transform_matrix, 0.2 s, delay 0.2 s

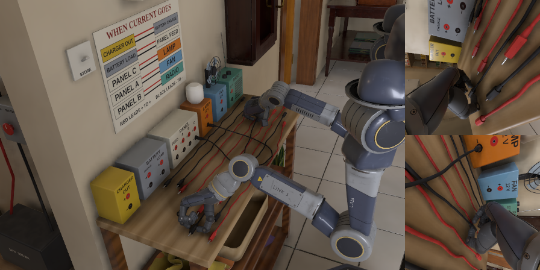R 526 -325 0, 1 -54 -84, 100 1 0, 5, tips 17 32 107, 18 62 108, 6 44 72, -10 41 64, -22 39 58. L 475 309 0, 0 54 -84, -100 0 0, 9, tips 18 -30 106, 18 -64 107, 6 -44 75, -10 -40 66, -21 -39 59. Base. Camera 61 919 757, 43 -74 -52, -88 -46 -7
right matrix: -0.004 1.000 0.007 0.526 0.838 0.007 -0.545 -0.325 -0.545 0.004 -0.838 0.000; gripper: 0.005; thumb: 0.017 0.032 0.107; index: 0.018 0.062 0.108; middle: 0.006 0.044 0.072; ring: -0.010 0.041 0.064; little: -0.022 0.039 0.058
left matrix: 0.000 -1.000 0.000 0.475 -0.838 0.000 0.545 0.309 -0.545 0.000 -0.838 0.000; gripper: 0.009; thumb: 0.018 -0.030 0.106; index: 0.018 -0.064 0.107; middle: 0.006 -0.044 0.075; ring: -0.010 -0.040 0.066; little: -0.021 -0.039 0.059
base: 0.000 0.000 0.000

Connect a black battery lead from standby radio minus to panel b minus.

right matrix: -0.005 1.000 0.005 0.526 0.838 0.007 -0.545 -0.325 -0.545 0.001 -0.838 -0.001; gripper: 0.000; thumb: 0.018 0.033 0.107; index: 0.019 0.055 0.108; middle: 0.006 0.044 0.074; ring: -0.010 0.041 0.066; little: -0.022 0.039 0.059
left matrix: -0.003 -1.000 -0.004 0.475 -0.839 0.000 0.545 0.308 -0.545 0.005 -0.839 -0.002; gripper: 0.001; thumb: 0.018 -0.034 0.107; index: 0.019 -0.057 0.108; middle: 0.006 -0.044 0.074
